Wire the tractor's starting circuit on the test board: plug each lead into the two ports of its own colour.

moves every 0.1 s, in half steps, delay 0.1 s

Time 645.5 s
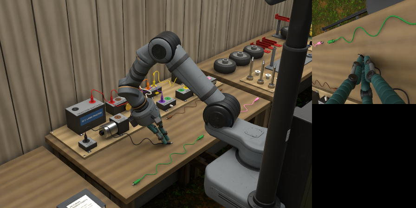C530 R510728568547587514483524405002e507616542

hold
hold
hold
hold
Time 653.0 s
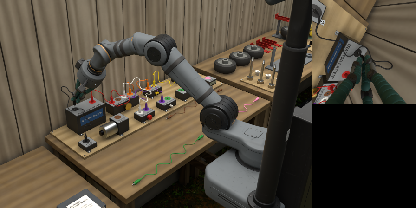C530 R418694593452582530421473446009e503619542

R500504500
R500508500
R500514500
R501516501
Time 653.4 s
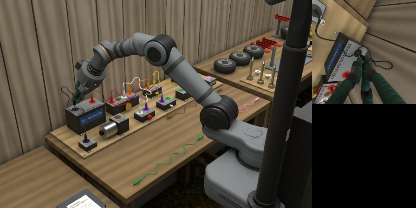C530 R418695593452582530421473446009e503619542

R501512501
R500510500
R499510499
R499514499
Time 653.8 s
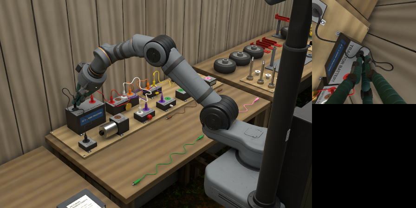C530 R418698593452582530420473446009e503620543

R501518499
R501522499
R501526499
R501532499
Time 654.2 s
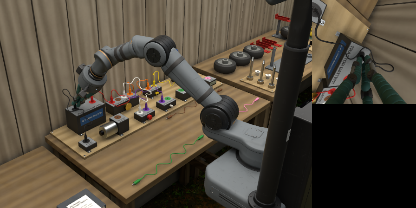C530 R418699593450581531421473445009e503620543

R503534497
hold
hold
R501520499
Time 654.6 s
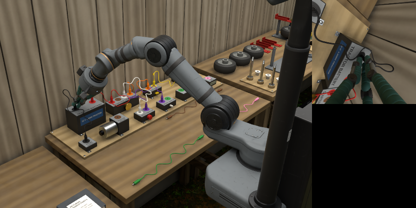C530 R418700593449580532422472445009e503620543

R501510499
R499502499
R499496499
hold
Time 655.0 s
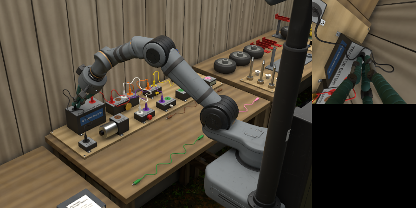C530 R418700593451582531421473445009e502620543

hold
R499496499501500501512
hold
hold
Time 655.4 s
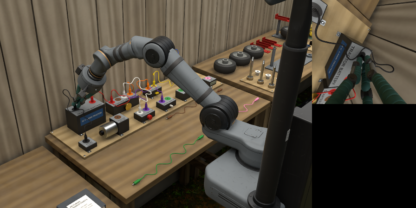C530 R418700593452582530420474446009e502621543

hold
R503500500
R511488497
R523474488
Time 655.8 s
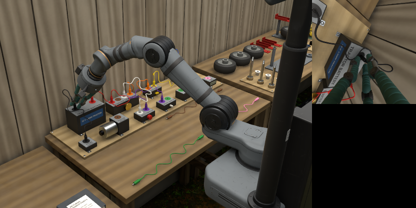C530 R417699593452582531421473445021e502620543

R537454477
R549442470500498497500
R558442470500494489500
R566454472501488476500
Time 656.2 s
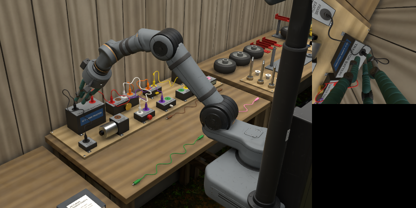C530 R425690589451582531421474445021e510611539

R585474477504480465500
R606494478505474455500
R620516483505470449500
R622532490505470449500
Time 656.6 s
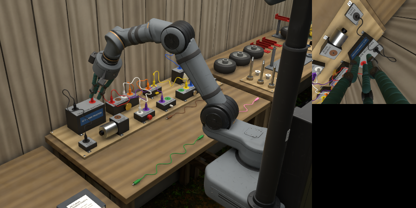C530 R443684583467590528426494433021e518604535

R620542495505472449500
R620542495507472448500
R620542492507470448500
R620542492507470448500
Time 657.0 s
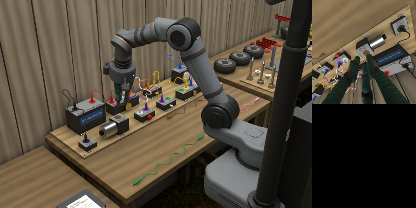C530 R469691581496596528445521419021e522602534

R619542493507472448500
R617542492507472448500
R620542492505472446500
R619542493507470448500
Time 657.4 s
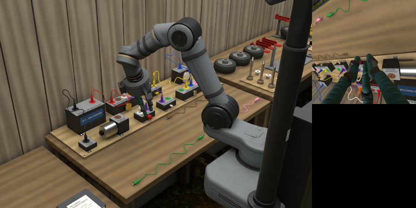C530 R494700579524591535476540412021e522601532

R616542493507470448500
R614542492507472448500
R613544493507472450500
R605544499507472453500
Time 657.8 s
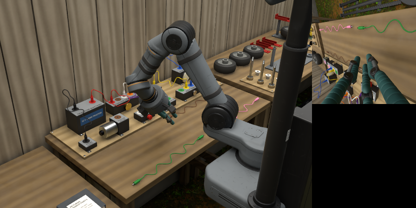C530 R520709578546575547513547413021e516604531

R582544505505478460500
R552542509503484472500
R530534512501492484500
R516524513500496494500
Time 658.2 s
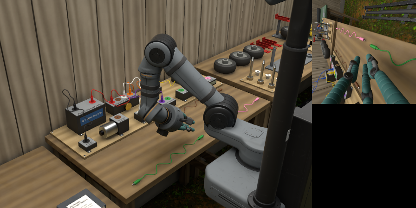C530 R537719579556558559541542419021e502617533

R507514507
R501506501500500500500
hold
hold
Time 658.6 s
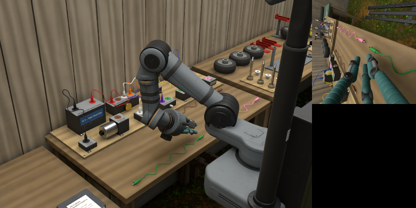C530 R540722580557556560543542420021e499621535

R510504493500502500500
R520510486
R524518481500502500500
R525522483500504500500
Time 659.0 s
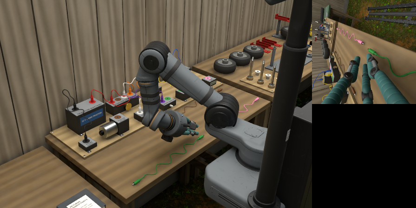C530 R541723579557556560543542420021e498623534

R518524490
R508522497
R503518500499500499500
R501512501
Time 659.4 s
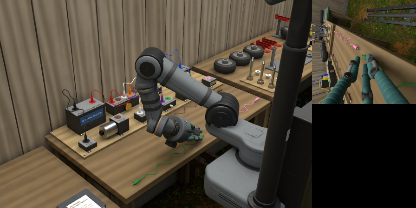C530 R545728576559556559541542419021e495628534

hold
R499504501
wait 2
R499506501
R499508501499500501490
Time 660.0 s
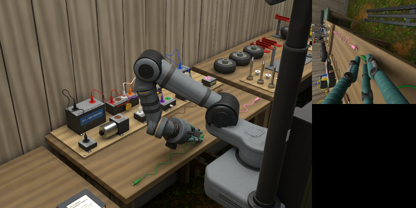C530 R546729576559555559542542419021e494630535

R499508501499500501490
R497508503499500501481
hold
hold
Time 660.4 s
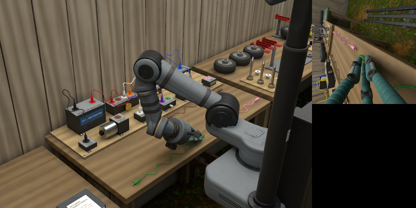C530 R546730576559555558541541419010e494630535

hold
hold
hold
R497492503
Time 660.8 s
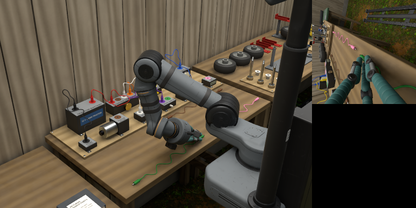C530 R546730576559556558541541419009e494630535

R497480503500500503500
R501468501500506508500e542450500
R501462504499512518500e571428511
R499454516496520533500e611408524
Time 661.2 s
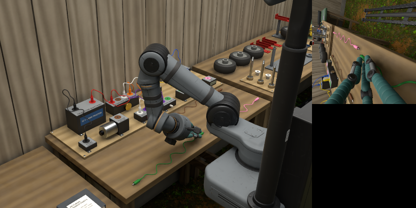C530 R545725577558559557537543418009e499624535

R493450524495526542500e643400531
R488456535495528548500e653418532
R484464548495530548500e637440531
R479472555493530550500e619458527
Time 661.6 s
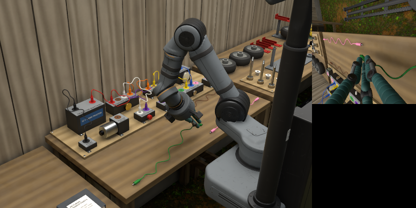C530 R543715583545578544505547412009e527604541

R478478557496530550500
R479482561496528550500
R482484561495528551500
R481486562495528551500
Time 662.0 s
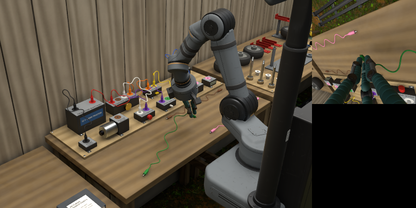C530 R539710595521592532469538413009e550598546

R481488565495528551500
R479490567495530551500
R479492570495530551500
R477494572495528551500
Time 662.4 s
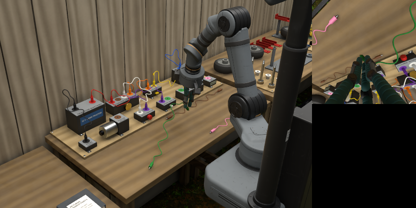C530 R535708609492596527439517423009e564597552

R477496575496528552500
R471496581496528552500
R467498585496526550500
R460500584495520540500
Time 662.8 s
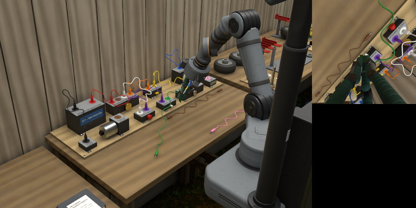C530 R529707627464589529422488438009e575602563

R457504578497514528500
R458510560499508516500
R464514543
R472514526
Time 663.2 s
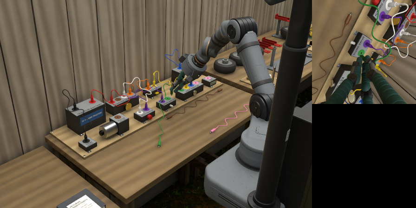C530 R522708643452582531420474446009e577612575

R479514516
R489508506
R497504500
hold
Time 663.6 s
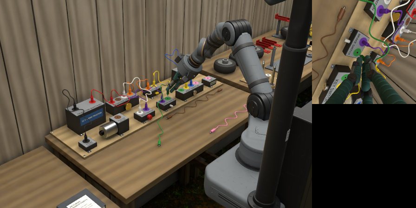C530 R518710646452582531420474446009e573616578

hold
R499510499
R500520497
R501518499
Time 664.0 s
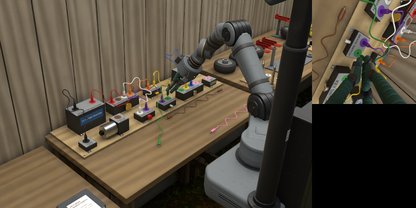C530 R518711646452582531420474446009e573616579

R501512499499500499500
R500510500
R497512500
R497514500
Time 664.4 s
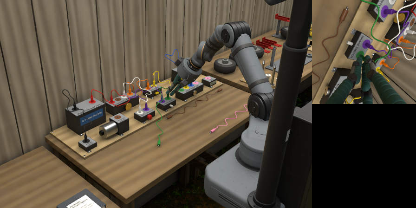C530 R518714646452582530420474446009e573618580

R500520500499500499500
R501524499497500497500
R501530499
R501536499496500496500
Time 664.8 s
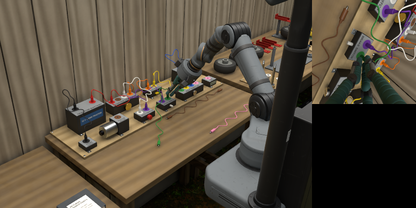C530 R518715646452582531420474446009e573619580

R501540499
R499536499
R500532497
R500522497
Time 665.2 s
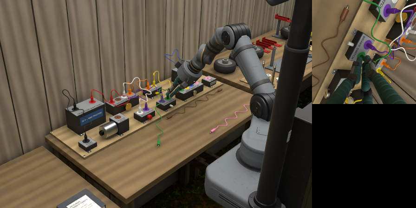C530 R518716646452582532420473446009e573620581

R499512499496500496500
R499504499
R499498499
R499498499500498500500
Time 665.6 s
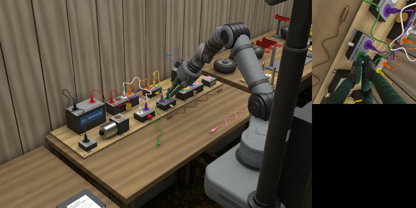C530 R518716646453583530420474446009e572619581

hold
hold
R497498500500500500512
hold
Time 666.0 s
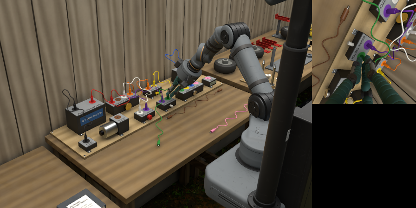C530 R518716646453583530420474446009e572619581

R499498499
hold
R503498500
R511490494
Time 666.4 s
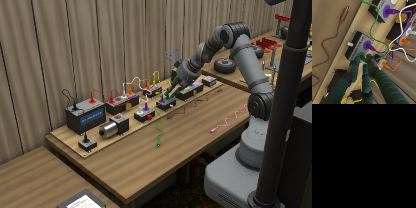C530 R518716646453583530420474446021e572619580

R521478487
R531466480497502497500
R534460474493504496500
R527466464480510492500
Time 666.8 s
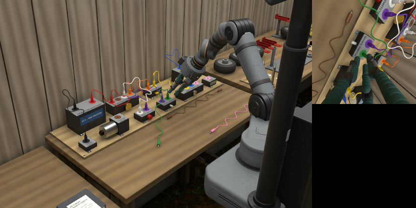C530 R523710643454583530419474447021e575615577

R518474453469516486500
R508488438460522481500
R501498428456526476500
R494504424453528474500
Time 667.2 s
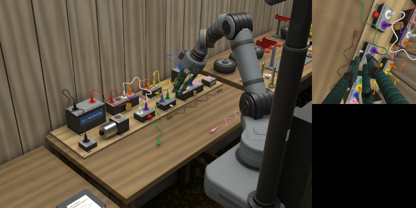C530 R526705631465593514411472465021e572608573

R488510424453528474500
R482516427453528474500
R481518425452528475500
R481516425453528476500
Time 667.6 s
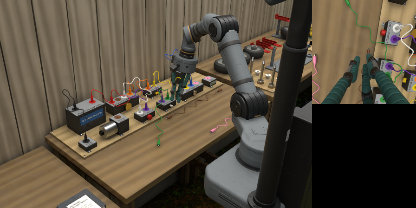C530 R523707615483598486402482493021e560611575

R482516427453528476500
R481516428455526478500
R479516429455526478500
R481518428455526478500
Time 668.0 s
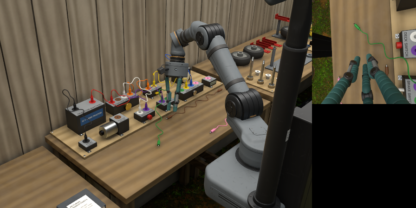C530 R519710599494589456401501517021e550621582

R481520428455526478500
R482522429455526478500
R484524434455526478500
R490528448462524482500
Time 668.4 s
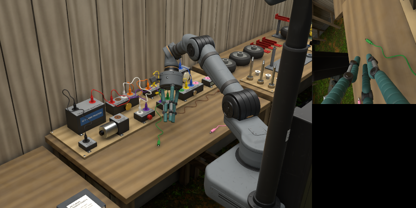C530 R515715584496570429409527531021e543635588

R493530462470518485500
R497526475483510492500
R497522483493504499500
R498512490
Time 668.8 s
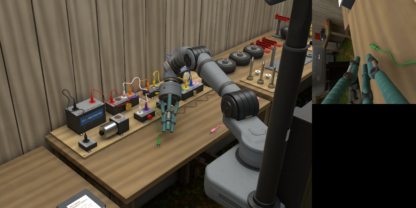C530 R514721576493556417416541535021e541647592

R500504497500502500500
hold
hold
R490504499
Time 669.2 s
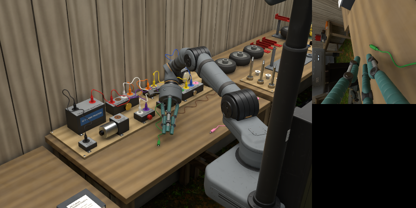C530 R513722575492556417416541536021e541648592

R480508497
R469512495500502500500
R465516493
R470520493500502500500
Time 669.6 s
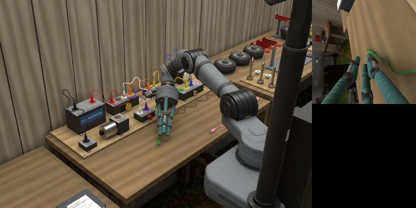C530 R509724574492556417417541536021e538650592

R479522496500502500500
R490522499
R499518499
R499512499
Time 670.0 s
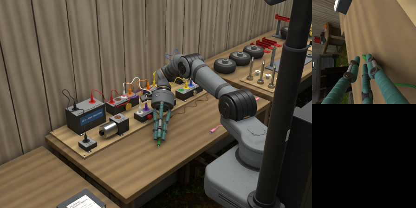C530 R505728573491555417417542537021e535655591

R499508499
hold
hold
R500506500
R500508500500500500490
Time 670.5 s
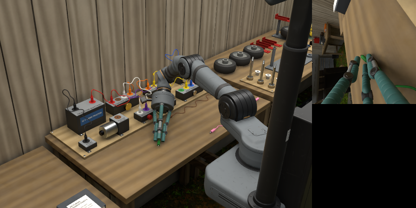C530 R505729573491555417417542537021e535656591

R500510500501500501479
hold
hold
hold
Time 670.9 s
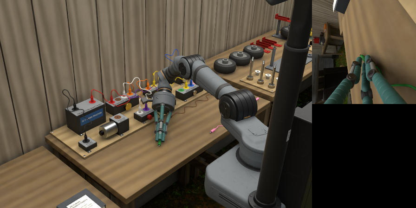C530 R505730573490555417417541537010e535656591

hold
hold
hold
R497492500
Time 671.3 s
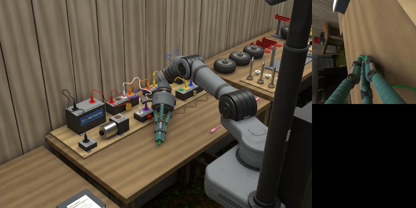C530 R505730573491555417417541537009e535656591

R497480500
R500458500508498500500
R504442507518494501500
R513436538533490504500
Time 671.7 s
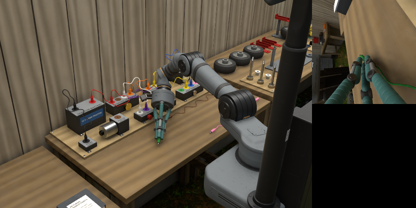C530 R505726573491558419417540538009e535650590

R525440572544488507500
R533454594548488508500
R539468603550488507500e542442483
R539478606551488505500
